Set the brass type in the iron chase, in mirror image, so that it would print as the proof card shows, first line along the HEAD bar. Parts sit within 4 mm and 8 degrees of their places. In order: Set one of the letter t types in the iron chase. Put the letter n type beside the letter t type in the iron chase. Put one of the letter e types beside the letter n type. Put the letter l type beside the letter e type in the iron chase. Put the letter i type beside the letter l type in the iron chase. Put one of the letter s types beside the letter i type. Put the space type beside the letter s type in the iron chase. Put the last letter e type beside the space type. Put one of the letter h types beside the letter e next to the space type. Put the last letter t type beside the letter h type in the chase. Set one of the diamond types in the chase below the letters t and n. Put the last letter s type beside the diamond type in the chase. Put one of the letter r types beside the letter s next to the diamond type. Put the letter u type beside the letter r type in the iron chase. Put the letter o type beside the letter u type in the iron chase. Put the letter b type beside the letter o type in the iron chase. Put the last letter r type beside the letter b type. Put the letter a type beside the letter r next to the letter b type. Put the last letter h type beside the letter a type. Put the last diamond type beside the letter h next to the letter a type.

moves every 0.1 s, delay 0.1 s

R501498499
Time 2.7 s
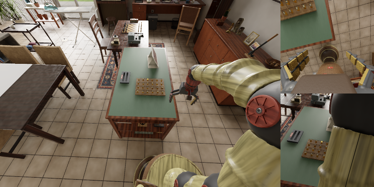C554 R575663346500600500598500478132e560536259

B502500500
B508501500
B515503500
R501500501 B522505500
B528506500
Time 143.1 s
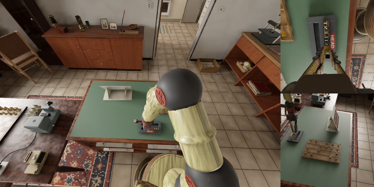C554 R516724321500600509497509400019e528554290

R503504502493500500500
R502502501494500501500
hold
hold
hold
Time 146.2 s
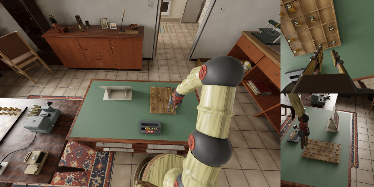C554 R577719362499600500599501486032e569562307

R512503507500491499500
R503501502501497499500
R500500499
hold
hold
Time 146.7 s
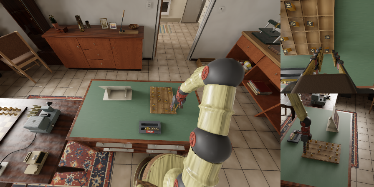C554 R582720365500600500600500497032e571564308

hold
R500504499
R500509499
R500511499500501500500
R501508499
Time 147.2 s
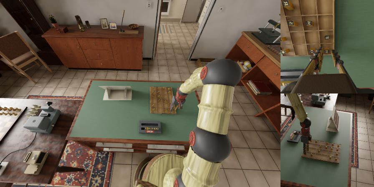C554 R582724365500600500600500497032e571566310

hold
R501499499
hold
R500499499500500500483
hold
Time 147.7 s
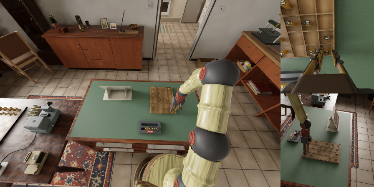C554 R582725365500600500600500496032e571567311

hold
hold
hold
hold
hold
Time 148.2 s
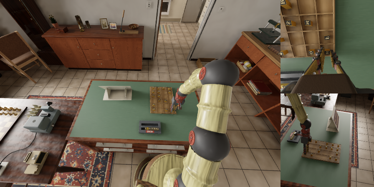C554 R582725365500600500600500496020e571567311

hold
R501498499500500500494
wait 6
R500490498
R499481498
R495474496501503500500
R488474491500508501500
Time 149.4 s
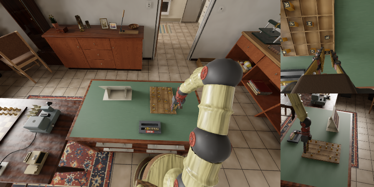C554 R581719364500600500600500495019e570562307

R473481481500518501500
R458491473500527502500
R448497467501532503500
R445498465501534503500
R445499464501535503500
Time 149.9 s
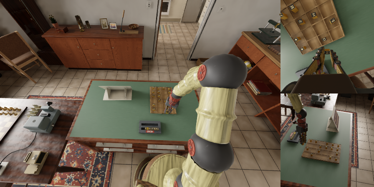C554 R558715350498600503585503448019e558553298

R446500465502535503500
R447500465502535503500
R448499466502534503500
R455499471502529503500
R463499476502523502500
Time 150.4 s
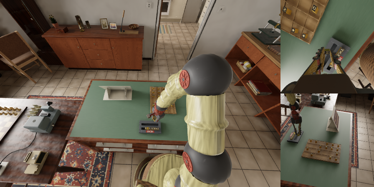C554 R531715333498600509539509408019e542549290

R467499479501521502500
R469500480501520502500
R470501480501519501500
R471502480501518501500
R480505486501513501500
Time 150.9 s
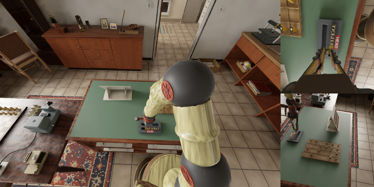C554 R514716323500599512504512401019e530549283

R491508492501507501500
R498507497
R501503499
R501499499500500500500
hold
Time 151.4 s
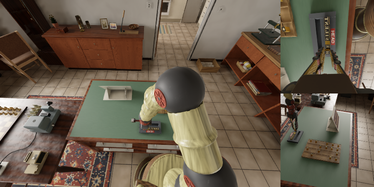C554 R512719321500599512497512401019e527551283

hold
hold
R501499499
R501501499
R501503499
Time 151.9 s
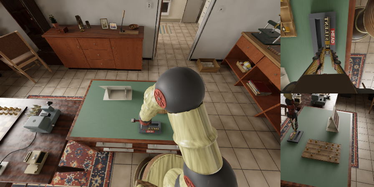C554 R512719321500599512497512401019e527552283

R500504499
R500504499
R501504499
R501504498
R501503498
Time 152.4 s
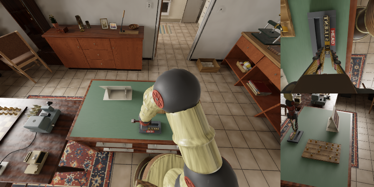C554 R512723321500599512497512401019e527554284

R500503499
R501502498499500500500e498506503
R502501497498500500500
R503500499496500500500
R503502501493500500500
